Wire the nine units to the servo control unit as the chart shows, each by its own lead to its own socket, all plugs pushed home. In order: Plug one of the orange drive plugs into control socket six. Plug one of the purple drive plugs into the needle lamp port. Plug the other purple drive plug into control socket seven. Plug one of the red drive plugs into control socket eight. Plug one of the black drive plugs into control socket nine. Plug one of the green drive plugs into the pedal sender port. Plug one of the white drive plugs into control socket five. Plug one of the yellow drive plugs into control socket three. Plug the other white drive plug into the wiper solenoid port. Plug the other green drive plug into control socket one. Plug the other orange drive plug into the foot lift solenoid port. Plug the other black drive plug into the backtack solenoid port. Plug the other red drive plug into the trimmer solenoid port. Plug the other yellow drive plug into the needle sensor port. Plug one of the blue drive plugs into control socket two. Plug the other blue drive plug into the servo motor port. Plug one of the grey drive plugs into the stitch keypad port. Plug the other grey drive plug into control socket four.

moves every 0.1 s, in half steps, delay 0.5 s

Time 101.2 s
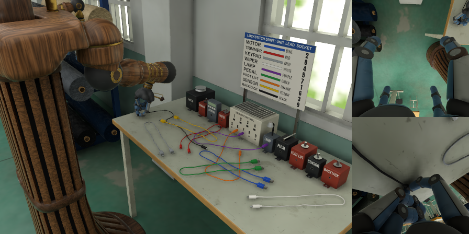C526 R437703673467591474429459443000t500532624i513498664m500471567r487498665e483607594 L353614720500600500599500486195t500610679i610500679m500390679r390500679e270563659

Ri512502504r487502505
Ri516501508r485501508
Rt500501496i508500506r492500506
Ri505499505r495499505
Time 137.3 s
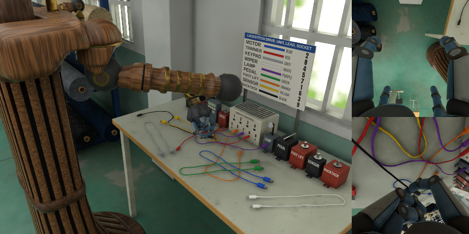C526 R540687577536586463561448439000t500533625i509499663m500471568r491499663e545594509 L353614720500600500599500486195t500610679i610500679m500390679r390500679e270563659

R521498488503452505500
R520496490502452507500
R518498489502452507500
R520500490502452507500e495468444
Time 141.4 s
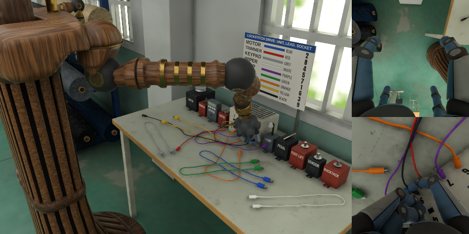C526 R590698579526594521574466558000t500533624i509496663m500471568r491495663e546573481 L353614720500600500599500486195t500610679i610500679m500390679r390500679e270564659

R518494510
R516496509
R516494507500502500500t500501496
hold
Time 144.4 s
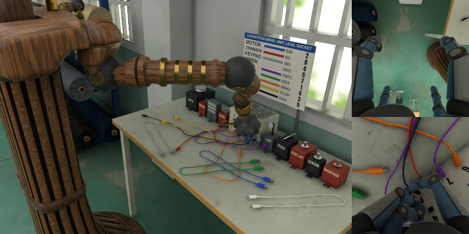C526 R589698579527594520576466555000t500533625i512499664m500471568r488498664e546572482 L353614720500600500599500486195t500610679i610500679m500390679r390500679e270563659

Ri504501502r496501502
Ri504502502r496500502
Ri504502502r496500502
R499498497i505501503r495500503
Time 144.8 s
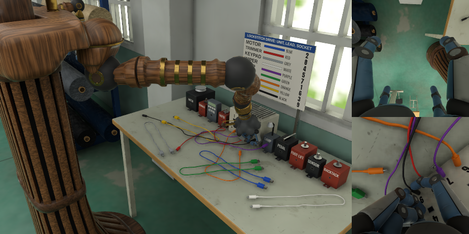C526 R590697579527594520576466555000t500533625i516499667m500471568r484499667e546572482 L353614720500600500599500486195t500610679i610500679m500390679r390500679e270563659

R494488494i505501503r495500503
R485472487i505499503r495500503
R476446469i505499503r495500503
R471426448500502500500i505499503r495500502e485438449
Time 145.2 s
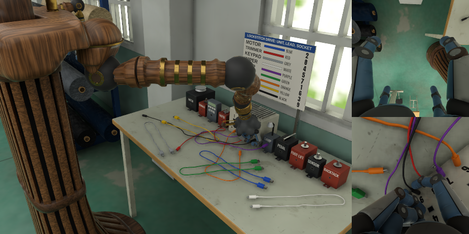C526 R589697579527594520576466555000t500533626i518501668m500471568r479500670e546572481 L353614720500600500599500486195t500610679i610500679m500390679r390500679e270563659

R477424427500506500500i505500502r496500502e478428438
R486434413503512499500i505500502r497500502e472438430
R494454408503524497500i504500502
R498474405504538495500r498500501
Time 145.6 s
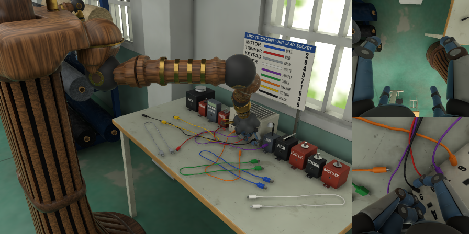C526 R587691576528594520576466555000t500533625i524500671m500471568r474500673e545567477 L353614720500600500599500486195t500610679i610500679m500390679r390500679e270563659

R499494405502542494500r498500501
R500508403502540494500i501500501r498500501e478508444
R499520405502528494500i501500501e476514444
R499532413499514496500i501500501r499500501e476520444
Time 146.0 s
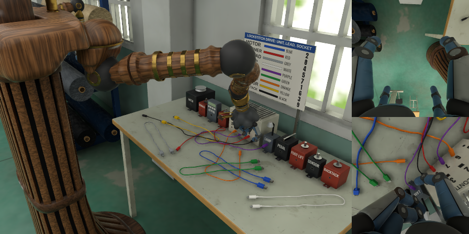C526 R583677559532593519580463547000t500533626i529500674m500471568r470500675e539554461 L353614720500600500599499486195t500610679i610500679m500390679r390500679e270563659

R498542441498506499500i501500501e488530467
R497546470500502500500i501500501r499500501e499536489
R499536489i501500501r499500501
R499522497i501500501
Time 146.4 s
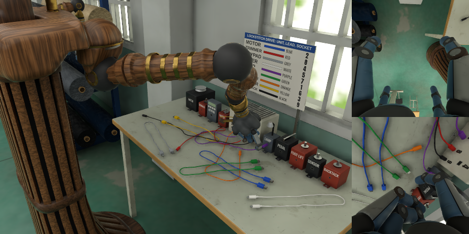C526 R583679535540591510588458521000t500532626i531500676m500471568r468500676e533555447 L353614720500600500599500486195t500610679i610500679m500390679r390500679e270563660

R498508499i501500501r499500501
Ri501500501
R499498497i501500501r499500501
Ri501500501
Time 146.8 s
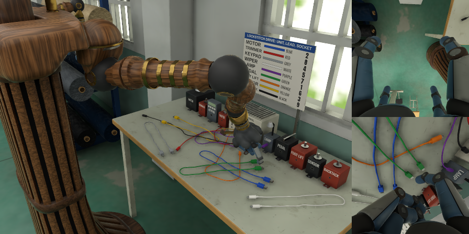C526 R583687530541591510589458520000t500533625i532500677m500471568r467500677e531562442 L353614720500600500599500486195t500610679i610500679m500390679r390500679e270563660

Ri501500501
hold
hold
hold
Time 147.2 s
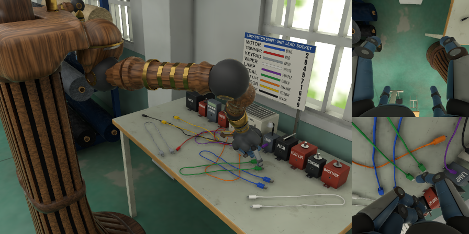C526 R583688530541591509589458520000t500532626i534500678m500471568r465500679e531563442 L353614720500600500599500486195t500610679i610500679m500390679r390500679e270563660

R498512499500504500500
R497526501500506500500
R496538501500506500500
R496542501500504500500e509534511
R497536501500502500500
R499522497
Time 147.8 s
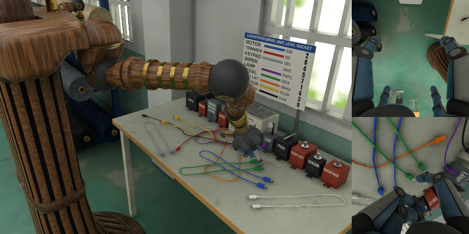C526 R583689530541591509589458519000t500533626i535500679m500471568r465500679e532564442 L353614720500600500599500486195t500610679i610500679m500390679r390500679e270563660

R499510497
hold
hold
hold
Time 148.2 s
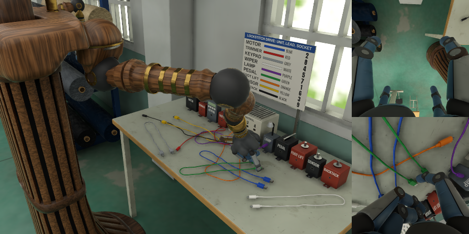C526 R583698530541591507590459516000t500533625i535500679m500471568r465500679e533571444 L353614720500600500599500486195t500610679i610500679m500390679r390500679e270563660

hold
hold
Ri499500500r501500500
hold
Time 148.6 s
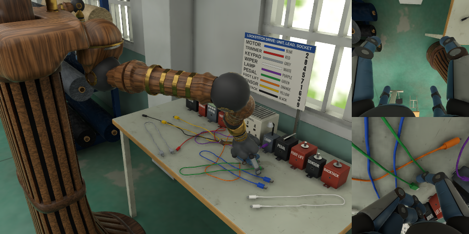C526 R583699530541591507590459516000t500533626i535500679m500471568r465500679e533573444 L353614720500600500599500486195t500610679i610500679m500390679r390500679e270563660

Ri498500499r502500499
Ri498500499r502500499
Ri498500499
Ri498500499r502500499
Ri498500499r502500499
Ri498500499
Ri498500499r502500499
Ri498500499r502500499
Ri498500499
Ri498500499r502500499
R499502497i483500491r517500491
R503516499500498500500i483500491
R507528498500496500500i483500491r517500491
R506522500i485500489r515500489
R503508499i485500489r515500489
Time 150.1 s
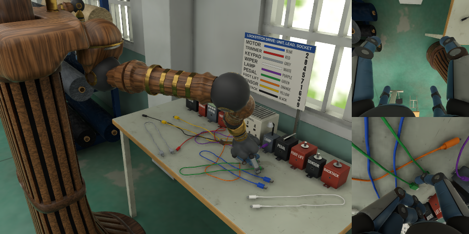C526 R583699530541591507590459516000t500533625i530500676m500471568r470500676e533573444 L353614720500600500599500486195t500610679i610500679m500390679r390500679e270563660

Ri485499489r515500489
hold
R501500498
R501494498
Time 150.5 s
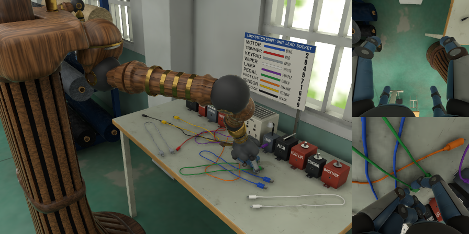C526 R584703530541591508589459518000t500533625i513501668m500471568r486500668e533576444 L353614720500600500599500486195t500610679i610500679m500390679r390500679e270563660

R499484497501500498500
R499472497502500494500e496482492
R499462497504500489500
R498460499503500484500
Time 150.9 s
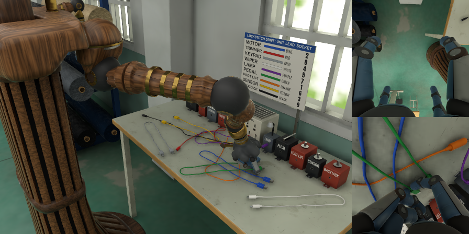C526 R584703530541591508589459518000t500533625i514501667m500471568r486500667e533576444 L353614720500600500599500486195t500610679i610500679m500390679r390500679e270563660

R496472499502500486500
R499484497502500492500
R501494498501500496500
hold
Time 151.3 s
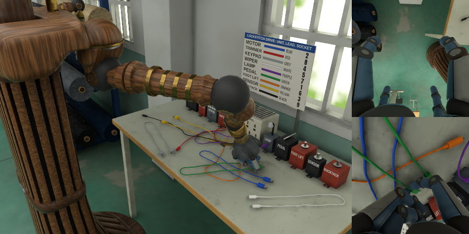C526 R584699530543590509588456518000t500533625i514500668m500471568r486500667e532573442 L353614720500600500599500486195t500610679i610500679m500390679r390500679e270563660

hold
hold
hold
hold
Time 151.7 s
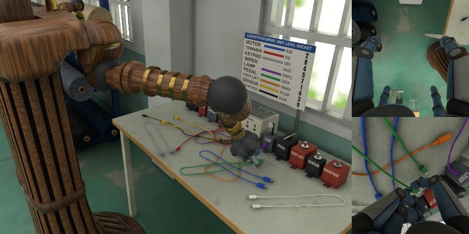C526 R584693530550586510584449517000t500533625i514500668m500471568r486500667e530574439 L353614720500600500599500486195t500610679i610500679m500390679r390500679e270563660

R508490501500494500500
R518480504499486502500
R525476506498472506500e506438515
R530478506497460510500
R532482506497454510500e505436523
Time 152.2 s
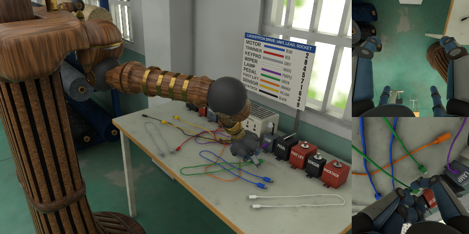C526 R584693530550586510584449517000t500533625i514500668m500471568r486500667e530574439 L353614720500600500599500486195t500610679i610500679m500390679r390500679e270563660

R535490509497454510500e509454530
R541504517498468506500e515496530
R546516526499484502500e517542520
R540526526e515564513
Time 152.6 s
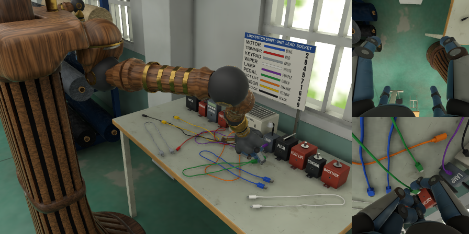C526 R590689532543588519580453538000t500533625i514500668m500471568r486500667e532563442 L353614720500600500599500486195t500610679i610500679m500390679r390500679e270563660

R533524521
R520516515
R510508509
R504502501
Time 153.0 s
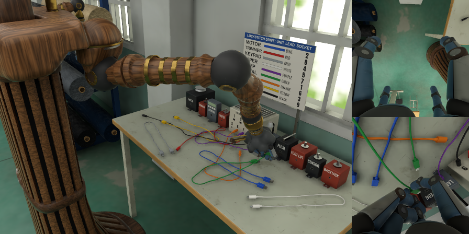C526 R599691537535590526572456554000t500533625i514500668m500471568r486500667e534561447 L353614720500600500599500486195t500610679i610500679m500390679r390500679e270563660

hold
hold
hold
hold
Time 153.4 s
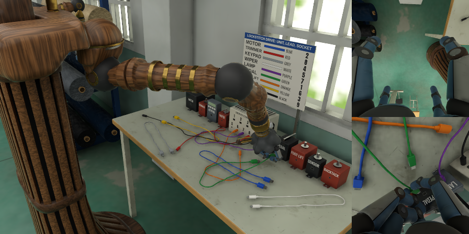C526 R603695540535590526572457554000t500533625i514500668m500471568r486500667e536568450 L353614720500600500599500486195t500610679i610500679m500390679r390500679e270563659

hold
hold
R498498499
hold
hold
R500500500
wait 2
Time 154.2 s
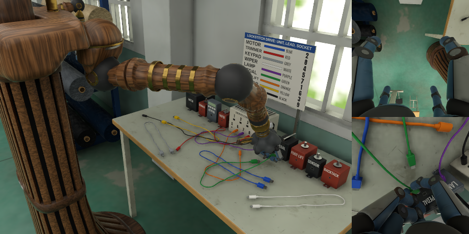C526 R603694540535590526572456554000t500533625i514500668m500471568r486500667e536568450 L353614720500600500599500486195t500610679i610500679m500390679r390500679e270563659

R505498504
R510500508
R513500511502502501500
R513500511
R506500506
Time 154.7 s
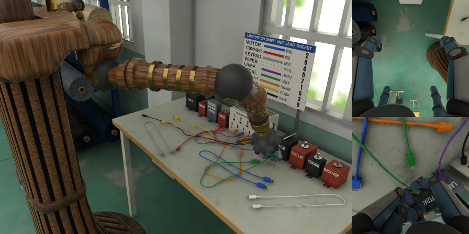C526 R603695541535590526572456554000t500533625i514500668m500471568r486500667e536569450 L353614720500600500599500486195t500610679i610500679m500390679r390500679e270563660

hold
hold
hold
hold
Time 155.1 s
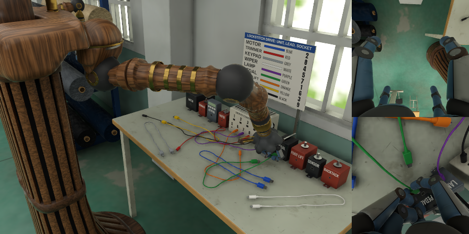C526 R606695543535590526573456553000t500533625i514500668m500471568r486500667e537570452 L353614720500600500599500486195t500610679i610500679m500390679r390500679e270563660

hold
R502500501501500498500
R506500502
R510498503501500498500
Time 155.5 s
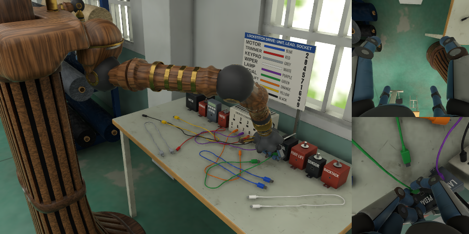C526 R606695543535590526573456553000t500533625i514500668m500471568r486500667e537570452 L353614720500600500599500486195t500610679i610500679m500390679r390500679e270563659

R511498506501500496500
R508500507
R509500505
R509498505503500499500
R507498504e505498512
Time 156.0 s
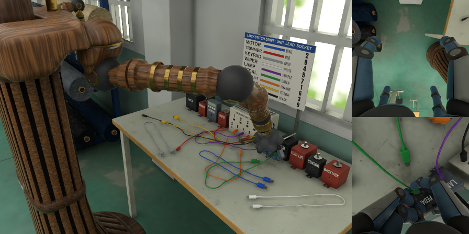C526 R608695544536589527572455553000t500533625i514500668m500471568r486500667e538571453 L353614720500600500599500486195t500610679i610500679m500390679r390500679e270563659

R506498502e506496515
R505498504e505500512
R504498501e504506508
hold
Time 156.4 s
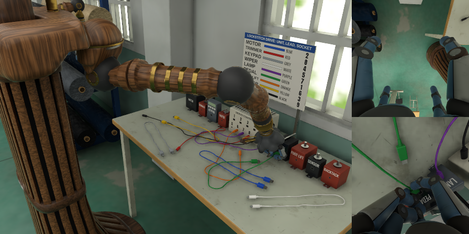C526 R610695545537589527572454553000t500533625i514500668m500471568r486500667e538572454 L353614720500600500599500486195t500610679i610500679m500390679r390500679e270563659

hold
hold
hold
hold
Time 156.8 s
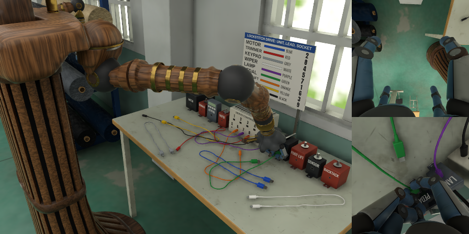C526 R611695546537589528571454552000t500533625i514499668m500471568r486499667e539572455 L353614720500600500599500486195t500610679i610500679m500390679r390500679e270564660

R503496503
R507496504
R509496505
R511496506
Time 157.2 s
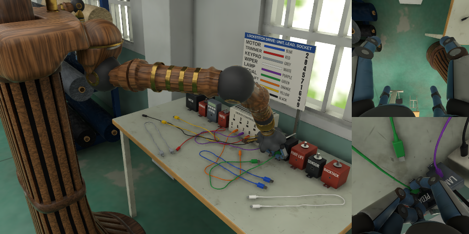C526 R611695546537588528571453552000t500533625i514498667m500471568r486499667e539572455 L353614720500600500599500486195t500610679i610500679m500390679r390500679e270563660

R510494508
R510494508500502500500
R512494508
R512496508
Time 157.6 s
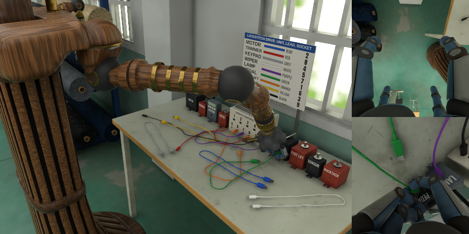C526 R612695547537589528571453552000t500533625i514497667m500471568r486498667e539572456 L353614720500600500599500486195t500610679i610500679m500390679r390500679e270563660

R514496509501500498500
R515496511
R517496512
R514498509
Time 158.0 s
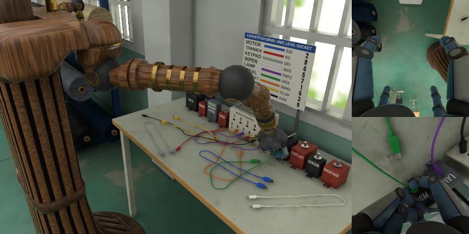C526 R613694548537589527572454552000t500533625i514494667m500471568r486495667e540572458 L353614720500600500599500486195t500610679i610500679m500390679r390500679e270563660

R513496506
hold
hold
R508498502i490505494r509505494
